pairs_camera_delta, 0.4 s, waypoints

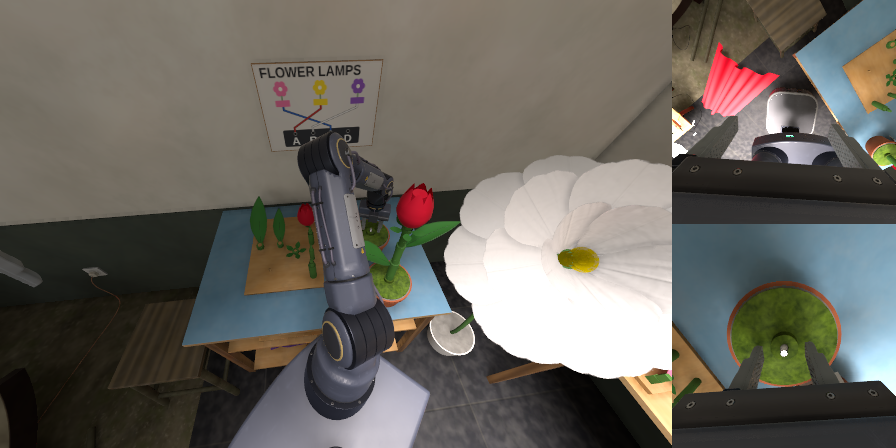R 140 14 890, 0 67 75, 97 17 -15, 50. L -440 106 262, 0 67 75, 57 -61 55, 110. Base. Head -55 48. Camera 804, 0 -66 -75

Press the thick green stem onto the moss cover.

R: position x=-57 y=-26 z=-31 rotation rx=+0.2 ry=+0.0 rz=+0.1 grip=-4 | L: position x=+0 y=+0 z=+0 rotation rx=+0.1 ry=+0.0 rz=+0.0 | base forward=+0 left=+0 turn_left=+0.0
